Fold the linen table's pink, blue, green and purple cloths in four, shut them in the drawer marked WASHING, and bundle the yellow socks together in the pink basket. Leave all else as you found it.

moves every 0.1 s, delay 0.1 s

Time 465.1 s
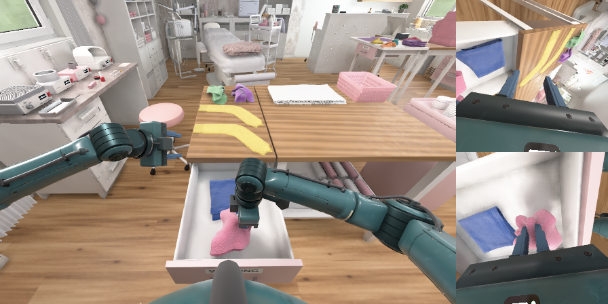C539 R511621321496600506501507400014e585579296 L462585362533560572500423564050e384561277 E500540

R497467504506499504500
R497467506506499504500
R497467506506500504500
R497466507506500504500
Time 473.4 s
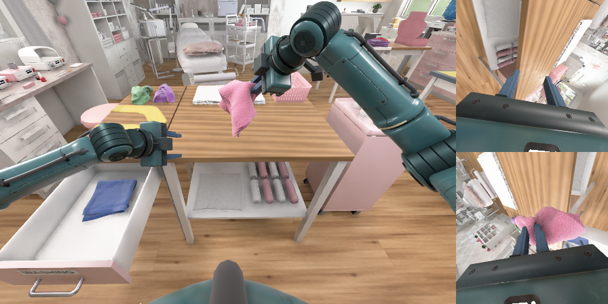C539 R516544375466567566501571429013e589548306 L462585362533561572500423564050e384561277 E500540

B508498500
B521494500
B535488500
B546483500
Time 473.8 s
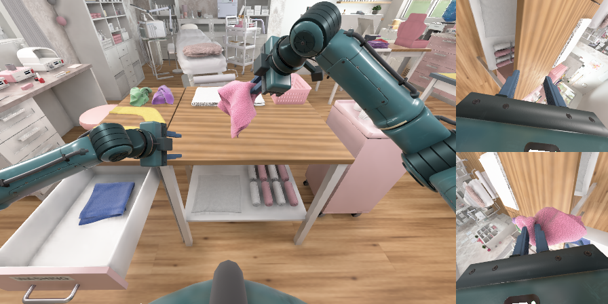C539 R516544375466567566501571429013e589548307 L462585362533560573500423564050e384561278 E500540

B553481500
B557481500
B555481501
B549483501
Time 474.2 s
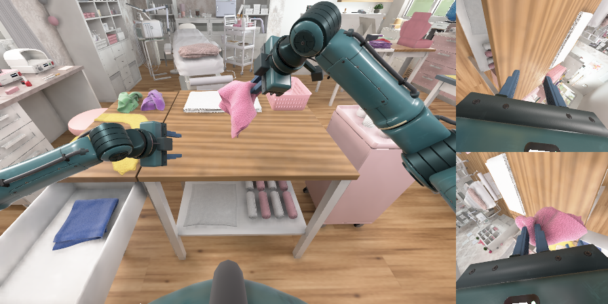C539 R516544375466567566501570429013e589548306 L462586362533561572500423564050e384561277 E500540

B540486500
B527491500
B513496500
hold
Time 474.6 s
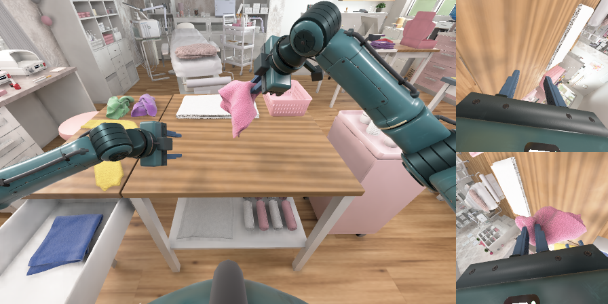C539 R516544375466567566501570429013e589548306 L462586362533561572500424564050e384561277 E500540

hold
hold
hold
hold
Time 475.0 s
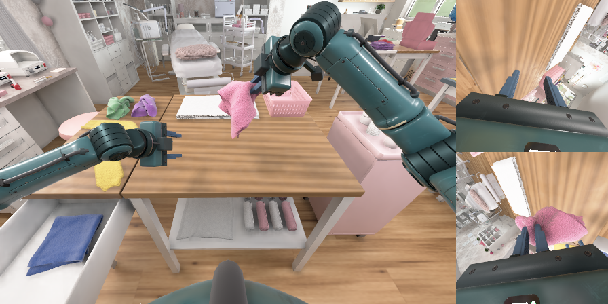C539 R516544375466567566501571429013e589548306 L462585362533561572500423564050e384561277 E500540

hold
hold
R500500500
hold
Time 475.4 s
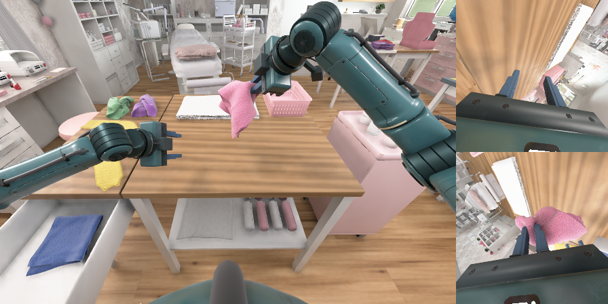C539 R516544375466567566501571429013e589548306 L462585362533561572500423564050e384561277 E500540

hold
hold
hold
hold
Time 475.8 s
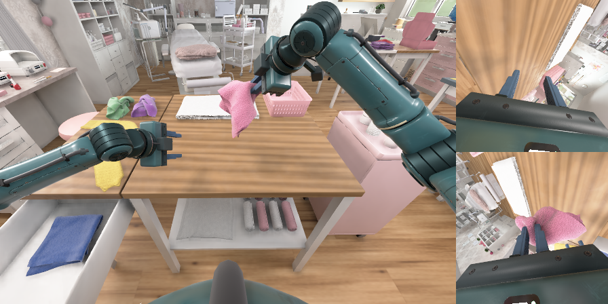C539 R516544375466567566501571429013e589548306 L462585362533561572500423564050e384561277 E500540

hold
hold
hold
hold
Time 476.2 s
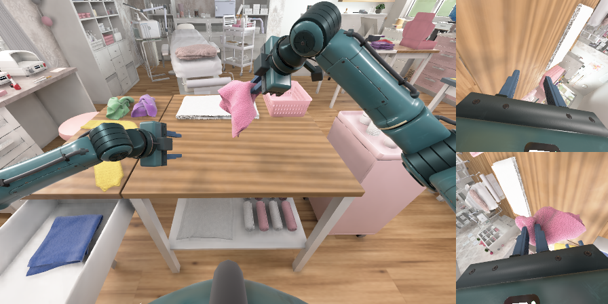C539 R516544375466567566501571429013e589548306 L462585362533561572500423564050e384561277 E500540

hold
hold
hold
hold
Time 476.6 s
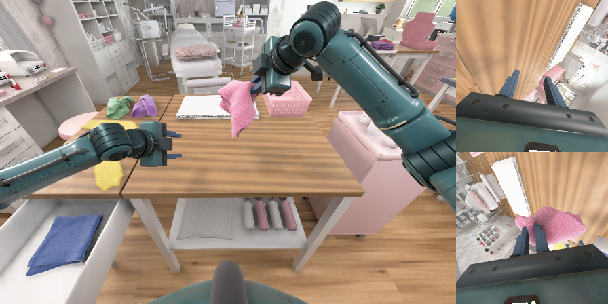C539 R516544375466567566501571429013e589548306 L462585362533560572500423564050e384561277 E500540

hold
hold
hold
hold
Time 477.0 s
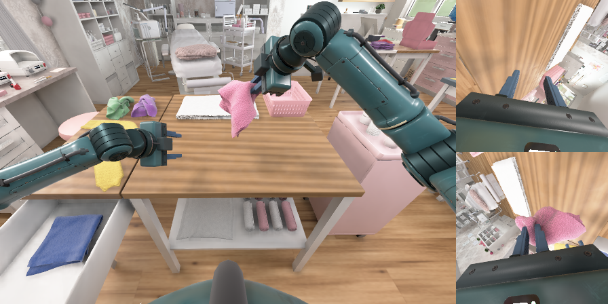C539 R516544375466567566501571429013e589548306 L462585362533560572500423564050e384561277 E500540

L502499500499500497490
L505498499498500493500
L507498499496500489500
L509498498495500486500
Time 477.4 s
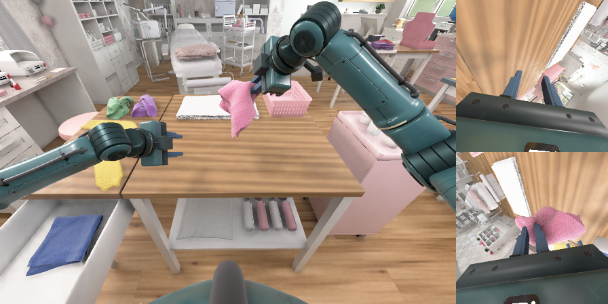C539 R516544375466567566501571429013e589548306 L464585362539559571493426567040e384562277 E500540

L510497498495499485500
L510497498495499485500
L510497499495500485500
L509497499495500485500
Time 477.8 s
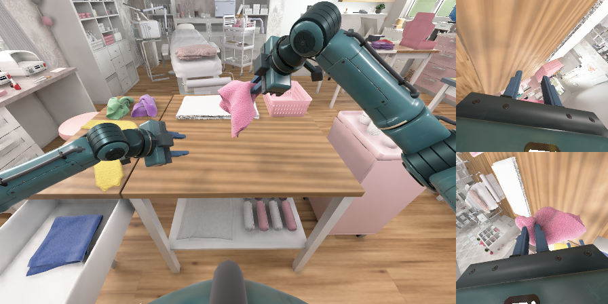C539 R516544375466567566501571429013e589548306 L468584361551554567476434572040e383563276 E500540

L510497498495500485500
L510497498495500485500
L510497499495500484500
L510497499495500484500
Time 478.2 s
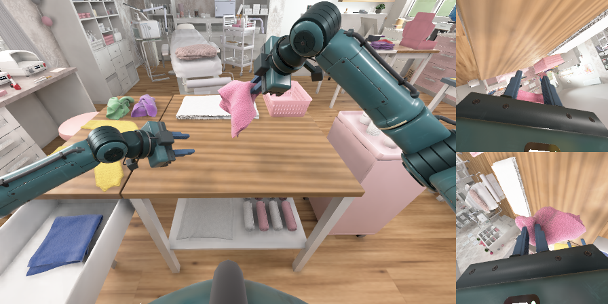C539 R516544375466567566501571429013e589548306 L472583361562546563462447576040e384566274 E500540

L510497498495500485500
L509497498495500485500
L509497499495499485500
L509497499495499485500
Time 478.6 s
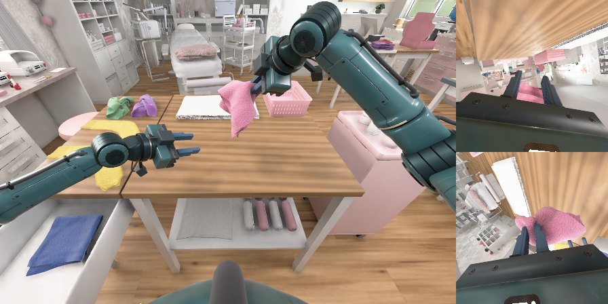C539 R516544375466567566501571429013e589548306 L477581360571536560452462579040e385569273 E500540

L510498498495500485500
L510498498495500485500
L510497499495500485500
L510497499495500485500
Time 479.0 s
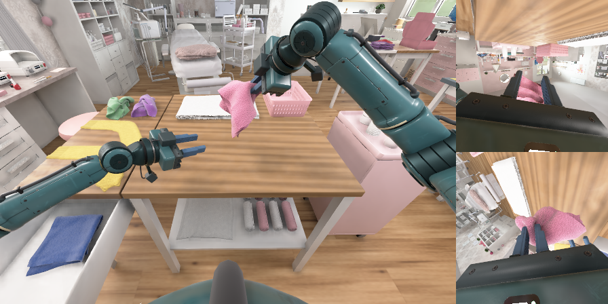C539 R516544375466567566501571429013e589548306 L481580359578523558445480581040e386573273 E500540

L510497499495500485500
L509497498496500486500
L507498499496499489500
L505499499497499492500
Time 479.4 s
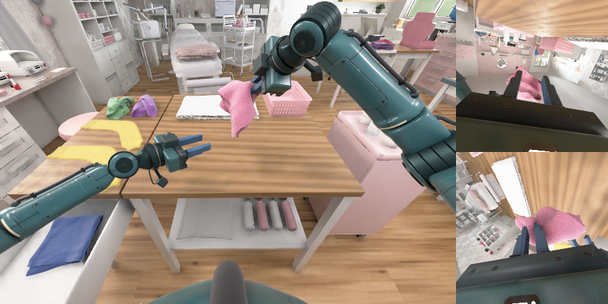C539 R516544375466567566501571429013e589548306 L485579359581511558442497582040e389578272 E500540

L503499500499500496500e502504499
hold
hold
hold
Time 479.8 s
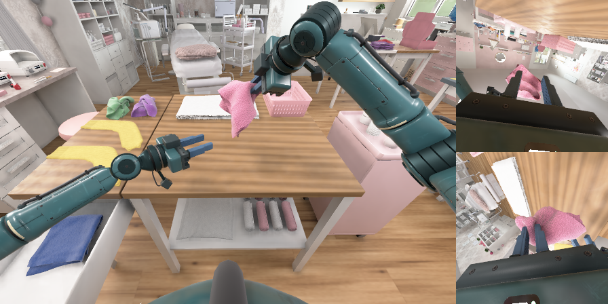C539 R516544375466567566501571429013e589548306 L486579359581509558442500582040e390579272 E500540

hold
L500500499
hold
L500501499
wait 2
L500499500
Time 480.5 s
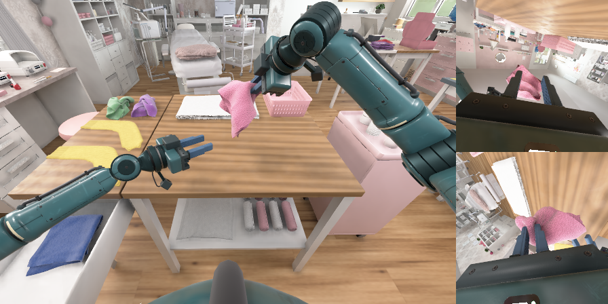C539 R516544375466567566501571429013e589548306 L486579358581509558442500582040e390579272 E500540

hold
Le504509496
Le510519493
Le514523491
